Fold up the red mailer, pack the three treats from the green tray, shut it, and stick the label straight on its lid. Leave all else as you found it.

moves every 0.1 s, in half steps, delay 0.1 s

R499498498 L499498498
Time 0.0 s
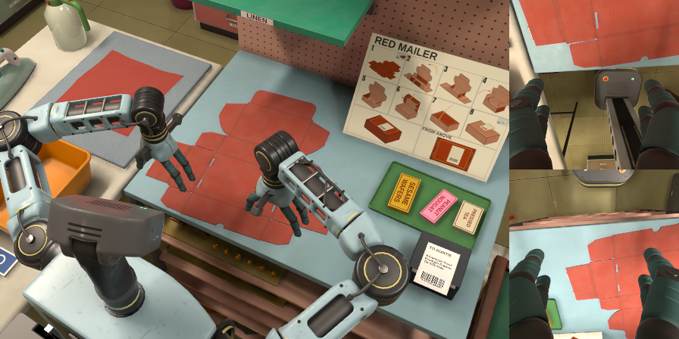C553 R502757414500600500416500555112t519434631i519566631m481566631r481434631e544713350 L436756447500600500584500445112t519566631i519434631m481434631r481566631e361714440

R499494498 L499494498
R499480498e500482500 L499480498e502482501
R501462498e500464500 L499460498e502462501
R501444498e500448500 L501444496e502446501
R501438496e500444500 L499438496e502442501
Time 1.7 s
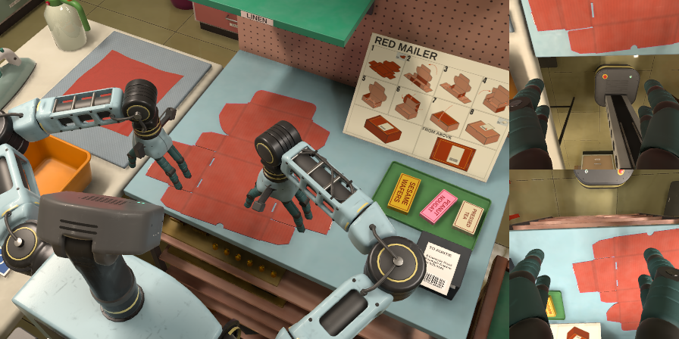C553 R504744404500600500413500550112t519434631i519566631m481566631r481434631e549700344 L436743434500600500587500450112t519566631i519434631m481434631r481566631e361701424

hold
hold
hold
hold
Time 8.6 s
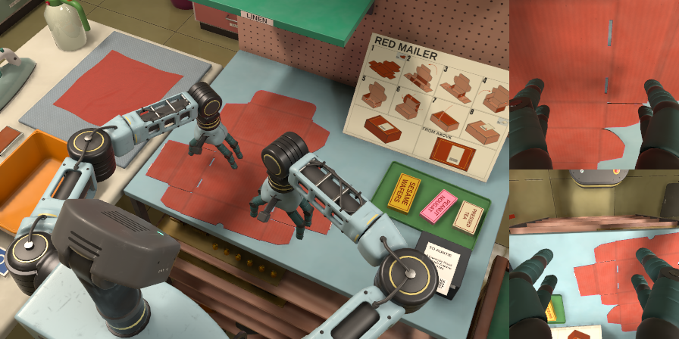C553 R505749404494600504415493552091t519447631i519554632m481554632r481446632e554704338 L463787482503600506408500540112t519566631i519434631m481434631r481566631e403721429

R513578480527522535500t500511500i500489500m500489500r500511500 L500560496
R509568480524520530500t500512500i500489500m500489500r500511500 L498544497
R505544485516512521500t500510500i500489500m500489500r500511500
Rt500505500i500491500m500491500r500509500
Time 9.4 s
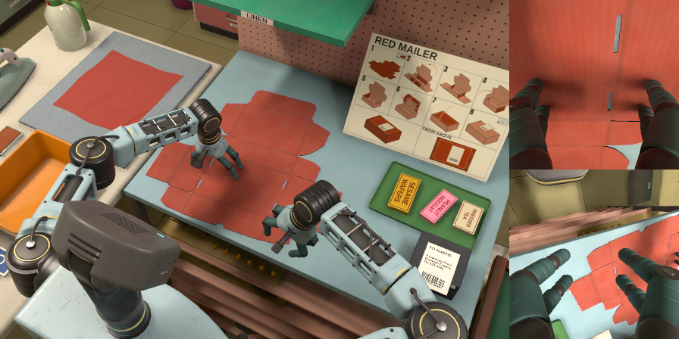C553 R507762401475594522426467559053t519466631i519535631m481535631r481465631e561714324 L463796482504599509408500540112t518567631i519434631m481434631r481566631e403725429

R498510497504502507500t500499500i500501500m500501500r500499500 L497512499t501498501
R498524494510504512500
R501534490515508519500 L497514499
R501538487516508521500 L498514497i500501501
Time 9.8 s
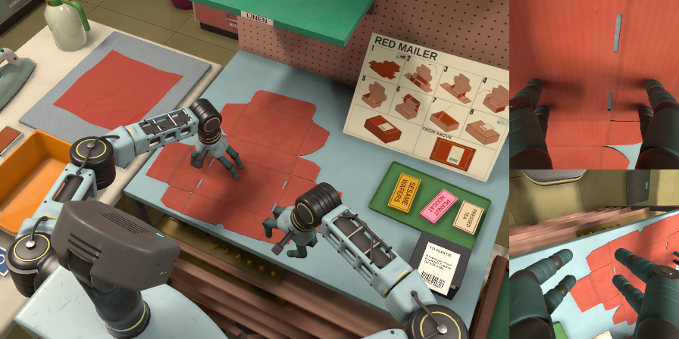C553 R507764400472593525429462559050t519467631i519533631m481533631r481467631e562716320 L463796482504599509408500540112t519567631i519433631m481434631r481566631e403725429

R501540487517508523500 L501516487500500500500t500498501
R498540485517508523500 L506516475498502501500
R498540485517508523500 L508516464t500497501
R496538483516508521500 L511516458e495498503
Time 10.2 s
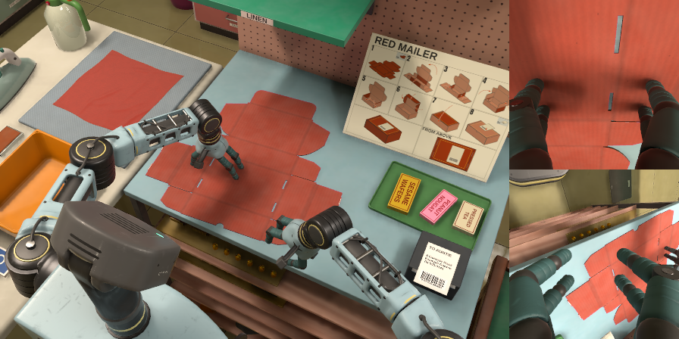C553 R506771398462586535437448558051t519466631i519534631m481534631r481466631e563721311 L463796480504600509409500541112t518568630i519433631m481434631r481566631e402725429

R495538482516510521500 L514514451499504503500t501495502
R494538480514510522500 L516514447i500503501
R494538480514510522500 L517514444498504504500t501494502
R490538478516510521500 L517514442497504502500i500504501
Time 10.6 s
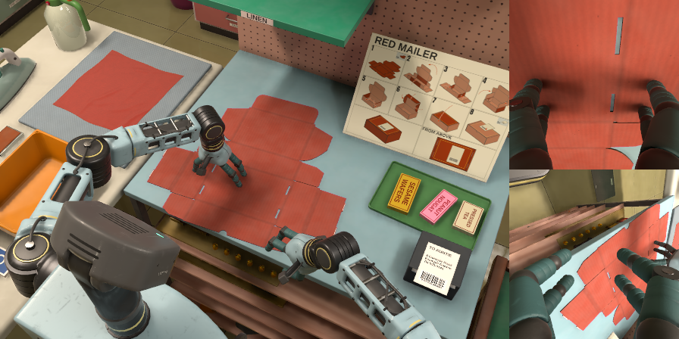C553 R506777396454577544447436556051t519466631i519534631m481534631r481466631e563724302 L466796473504600508409500542112t518569630i519432630m481434631r481566631e400724429

R472544468518514524500 L522514427495506503500t501493503
R448548455523516528500 L527514412495508503500i500505502
R413544446524516530500 L532514397495508503500t501492503i500505502
R387536442523514528500 L534514390495508503500i500505502
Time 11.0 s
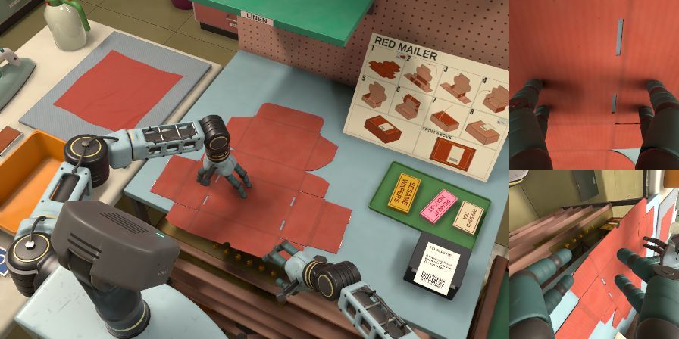C553 R500784391448565555461424552051t519466631i519534631m481534631r481466631e562727294 L470796462503600506410500544112t518569630i519432630m481434631r481567631e400724429

R366528443519510526500 L535516388493508504500t501491503
R362526448515510524500 L534516390493508504500i500506502e524504497
R394528463508514516500 L529516408493508504500t501492503
R437532479499520506500 L521516429t501492503
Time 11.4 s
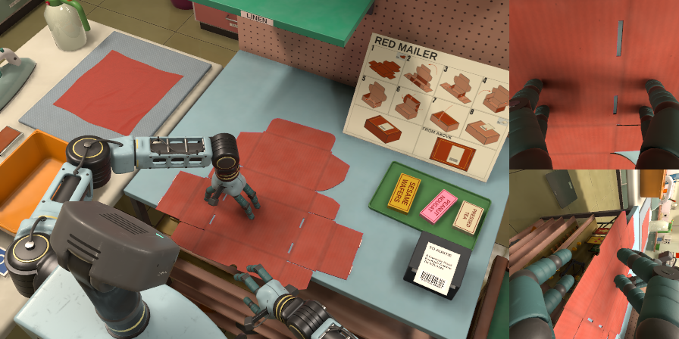C553 R480789382444551565475415546051t519466631i519534631m481534631r481466631e557741290 L475796445501600503412500547112t519567631i519433630m481434631r481567631e402724429

R472534489491524496500 L515516445i500506503r500498501
R485536495486526492500 L511516455497504502500
R491532496487530487500 L506516465t500492503r500497501
R493528497487532480500
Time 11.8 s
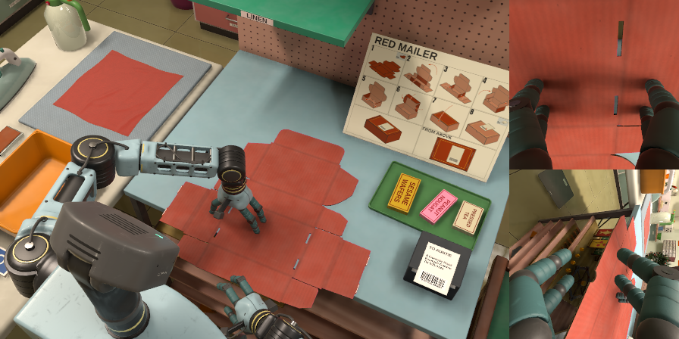C553 R474795380453555569481417553051t519466631i519534631m481534631r481466631e550751287 L478796437501600501413500549112t519567631i519433631m481434631r481567631e404724429

R496522498488536474500 L500516488
R497518499487536473500 L498516494t500491503r500497501
R498512501490528480500
Lr500496501
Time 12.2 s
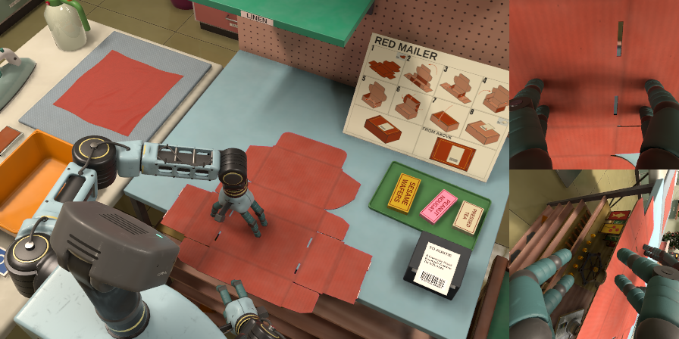C553 R474799380474564572482423562051t519466631i519534631m481534631r481466631e542761287 L478796436500600500413500550112t519566631i519433631m481434631r481567630e404724429

Lr500496502
hold
Li500507502
hold
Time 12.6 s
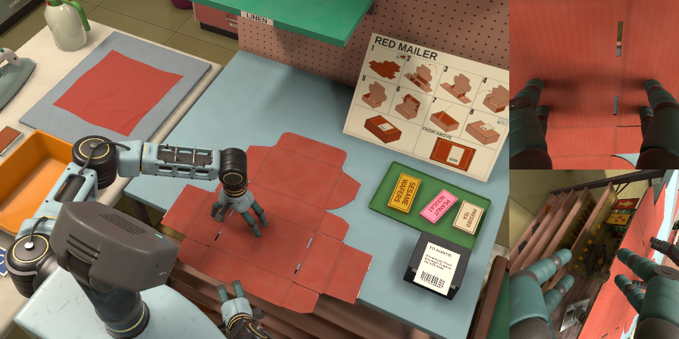C553 R474799380480566572482425564051t519466631i519534631m481534631r481466631e540763288 L478796436500600501413500550112t519566631i519433631m481434631r481567631e404724429

R505500508499498498500 Lm500501501
R516500528496498498500e512494530 Lr500495502
R526494548493496497500e519492549 Lt500492503
R531484561491494496500e523490562 Li500507503
R531466556491492496500
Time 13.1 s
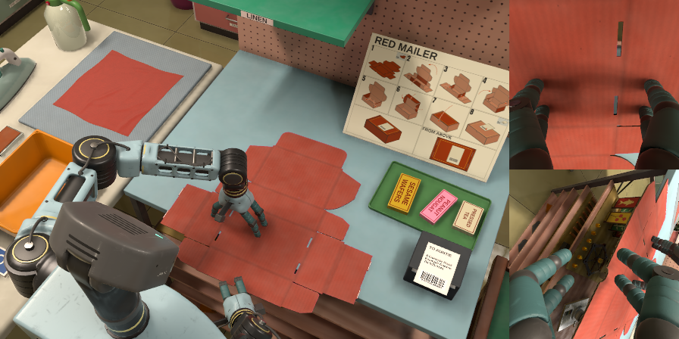C553 R476799385479568570481427565051t519466631i519534631m481534631r481466631e543762294 L478796436500600501413500550112t519566631i519434631m481434631r481567631e404724429

R521438541491492496500 Lm500501500
R514422529488490496500 Lr500495502
R511420529481486493500r500501500
R517428539475478490500r500504500 Lr500494502
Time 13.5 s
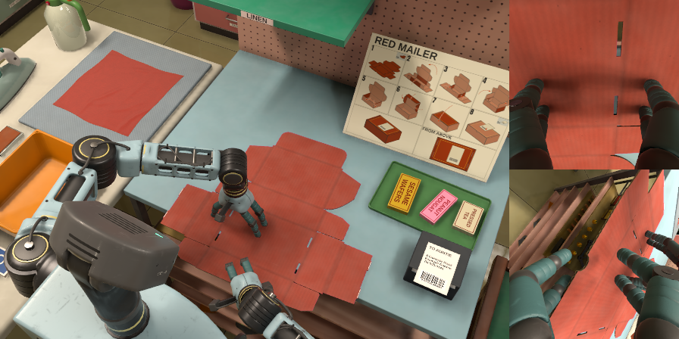C553 R480790391478573565476431569051t519466631i519534631m481534631r481461631e546759304 L479796436500600501413500549112t519566631i519434631m481434631r481567631e404724429

R528436556474472488500r500507500
R540450570478468488500
R549472580482466490500r500508499 Lm500502501
R552496581488468493500r500509499
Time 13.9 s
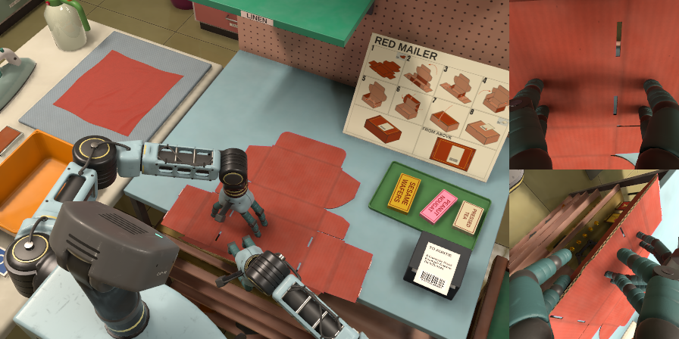C553 R484781399474582550462443573051t519466631i519534631m481534631r481461631e548754319 L479796436500600501413500549112t519565632i519433631m481433631r481566631e405724429

R552520574495474496500r500510499 Lt500494502i500508503
R543530556499482498500
R529526534r500508499 Lt499494502
R513508509 Lm500503501
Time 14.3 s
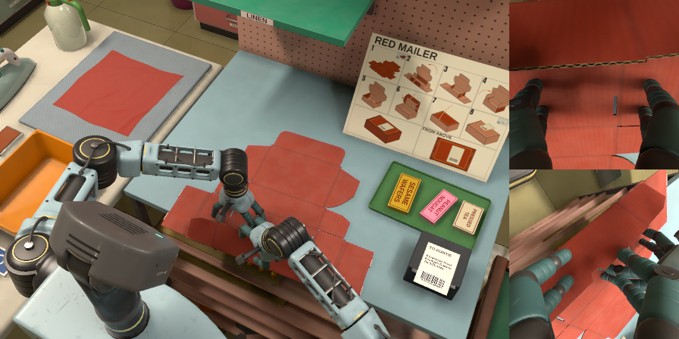C553 R491783410469585543451447570051t519466631i519534631m481534631r481467630e548752323 L479796436500600501413500549112t519565632i519433631m481433631r481566631e405724429

R501488483506496501500r500504500 Lt500495502
R500476452510492505500r500503501
R503476415514486508500r500501501 Li500508502m500503501
R516484388516478511500r500499501
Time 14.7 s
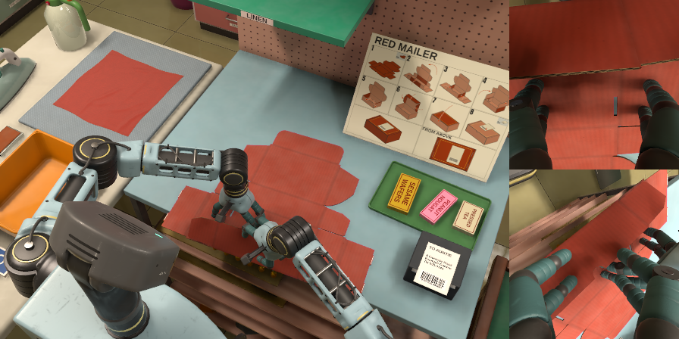C553 R492781406466583544450444567051t519466631i519534631m481534631r481472630e551750317 L479796436500600500413500549112t519565632i519434631m481433631r481566631e405724429

R535498376516472514500r500497501 Lt500496501
R553510378514466515500r500497501
R568522388512464516500r500496500 L496516498i500508503
R581528403512464516500 Lm500503502
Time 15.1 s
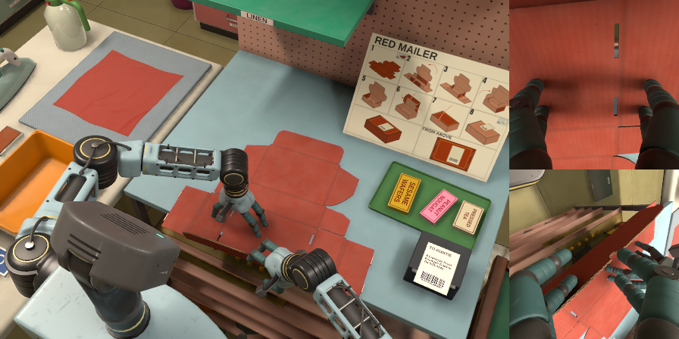C553 R497780387453576545445435553051t519466631i519534631m481534631r481469631e558739292 L479796436500600501413500549112t519565631i519434631m481434631r481566631e405724429

R592530425510468512500r500497500
R590520459508472509500
R575502507506478506500r500499500 Lt499496502m500504501
R552482548502482503500 Li500507503
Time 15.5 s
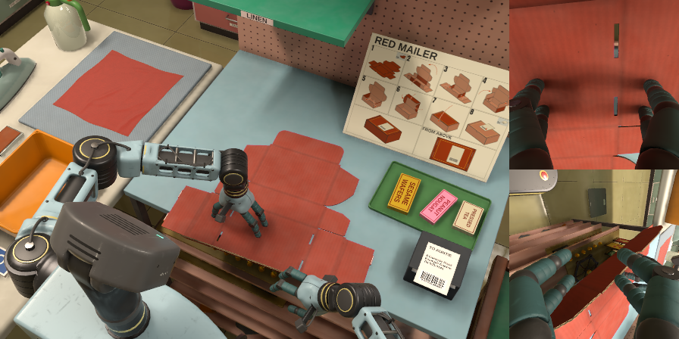C553 R511784376441570540442429539051t519466631i519534631m481534631r481466631e559728282 L479796436500600501413500549112t519565631i519434631m481434631r481566631e404724429

R532468579501484502500 Lt500496502
R510466593500482500500e500566600 Lt500496501
R485474600499476498500
R460484594499468498500 Lr500494502
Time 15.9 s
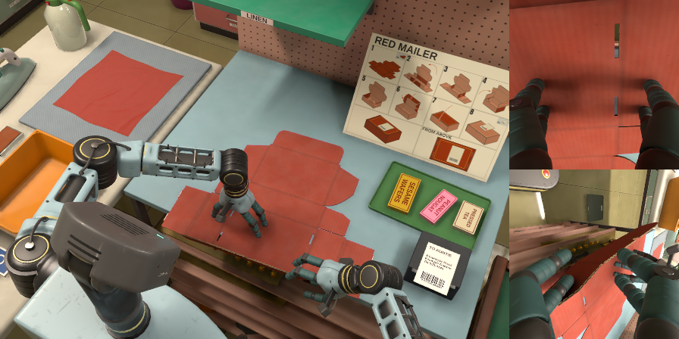C553 R517780387436569534439427532051t519466631i519534631m481534631r481464631e558739296 L479796436500600500413500549112t518566631i519434631m481434631r481566631e404724429

R442496580501460497500 Lt500497501
R427504561502458499500r500503500
R418510538502458499500
R409518518500466500500 Li500506502
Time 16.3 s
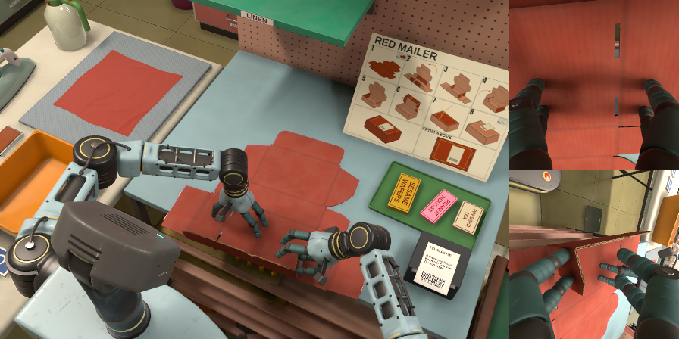C553 R508779399430569519433428518055t519463631i519534631m481534631r481466631e554746315 L479796436500600500413500550112t518566631i519435632m481434631r481566631e404724429

R416526494500476500500r500500499 Lt500496502
R436526481500486500500t500503500r500499500
R462520481r500499500 Li500506502
R485498491
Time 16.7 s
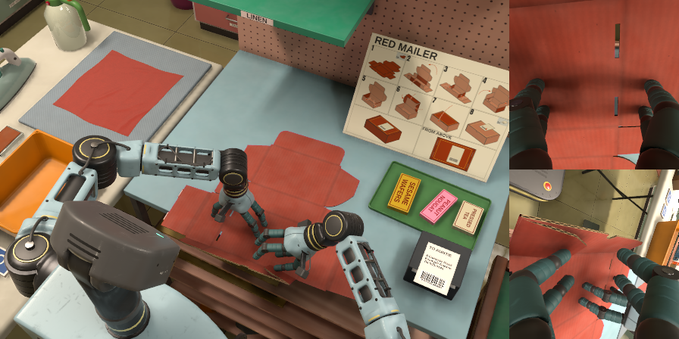C553 R496782399429570509431428509051t518467631i519534631m481534631r481466631e551749320 L479796436500600500413500550112t518566631i519435631m481434631r481566631e404724429

R502464496
R511436498t500500501 Li500505502m500503502
R517418496t500499501
R515426498
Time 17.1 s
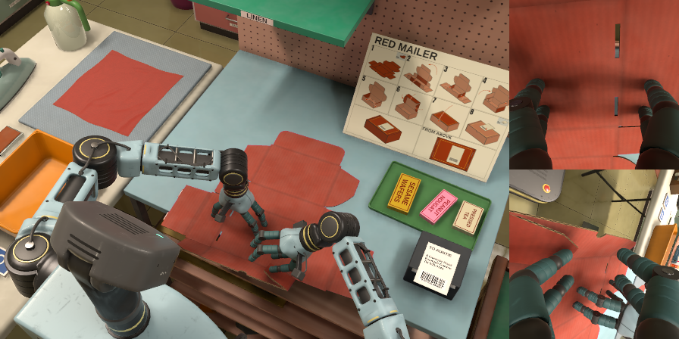C553 R496777398429569509431428509050t518467631i519534631m481534631r481466631e553747319 L479796436500600500413500550112t518566631i519434631m481434631r481566631e404724429

R511450498t500499500e511478502
Lm500503501
hold
Lr500494503
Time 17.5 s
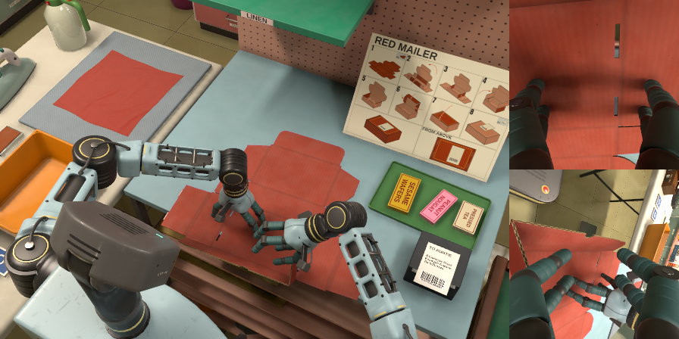C553 R497769397429569509431428509052t518466632i519534631m481534631r481466631e554744320 L479796436500600500413500550112t518566631i519434631m481434631r481566631e404724429

hold
Li500505502
Lr500494502
hold
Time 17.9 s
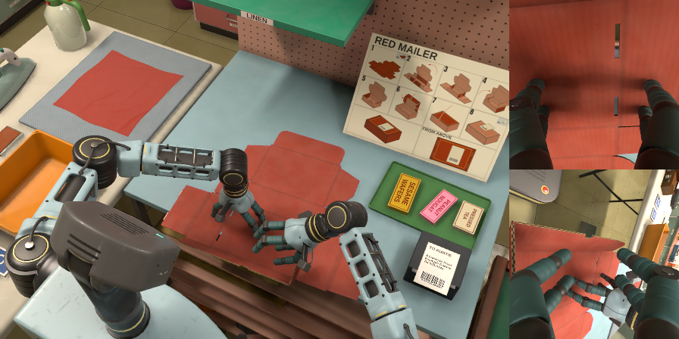C553 R497769397428569509431428509052t518466632i519534631m481534631r481466631e554744320 L479796436500600500413500550112t518566631i519434631m481434631r481566632e404724429

R499500503
R508498505500504500500 Lt501497501i500504501
R521494508501510497500
R541492512500518496500
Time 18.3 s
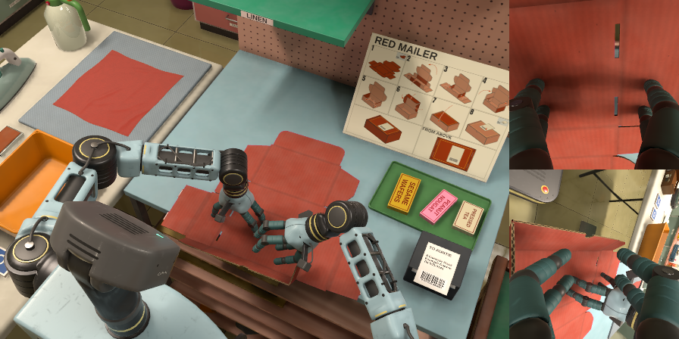C553 R499768398429570510431428510052t518466632i519534631m481534631r481466631e555744319 L479796436500600500413500550112t519566631i519434631m481434631r481566631e404724429

R557490518497524492500 Lm500503501
R571490526497528492500 L498500497498502501500
R580492529497532492500 L498484494498504501500t500497501
R584494532498532494500 L505478485500516500500
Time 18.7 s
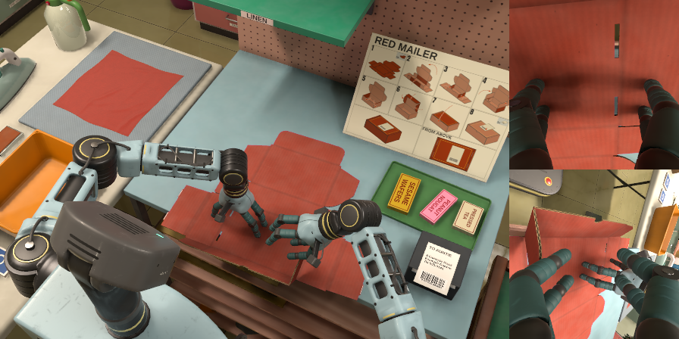C553 R509767402434572519431431521052t518466632i519534631m481534631r481466631e556741317 L479796436500600500414500551112t519565632i519435631m481434631r481564632e404724429

R587496532498532494500 L512480474500530500500r500496501
R588498534500530496500 L515488464500540500500t500502499i500498499m500499499r500502499
R587502537501528497500 L519494462500546500500i500497499m500498499r500504498
R588506541502524499500 L519498462500546500500r500505498
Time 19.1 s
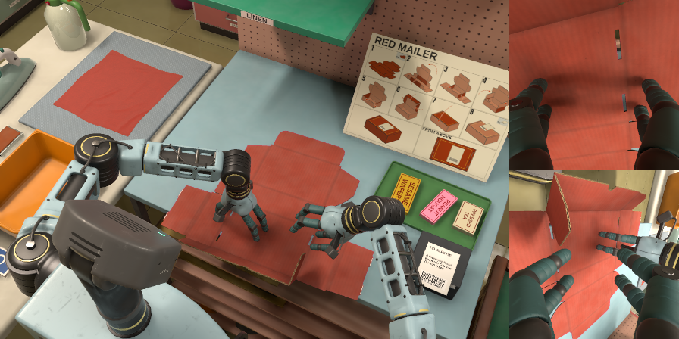C553 R524767408439574529434433533052t518466632i519534631m481534631r481466631e557739316 L481793431500600500425500566112t519565631i519436632m481435631r481563632e406723428

R586510542503522501500 L520500464500546500500t500501500i500498500
R586516542503520501500 L518500465500544500500
R585520543503520501500 L516500469500540500500i500499500
R582524543503520501500 L510510475500530500500
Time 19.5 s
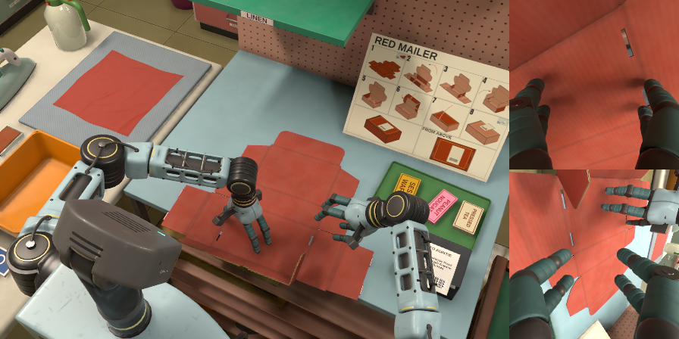C553 R539769415442573537439432540052t518466632i519534631m481534631r481466631e557739320 L484793425500600500444500583112t519566631i519434631m481435631r481566631e409723428

R578530545501520502500 L505524485
R572538546504520502500 L500524493507508496500e502504499
R564546549504518502500 L498512494513502491500
R546562546505518504500e477504550 L496500493526500488500
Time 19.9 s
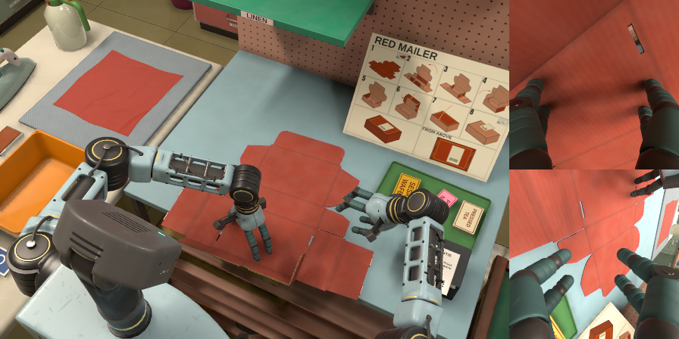C553 R551774423445571544445430545052t518466632i519534631m481534631r481466631e554739327 L485796424501600503451498587112t519566631i519433631m481434631r481566631e410723427

R526574540505514504500 L494496490535500485500
R507576529505510504500 L494496490537500484500
R494564520504508502500 L494496490534500486500i500501500
R477544519 L496498493524498489500
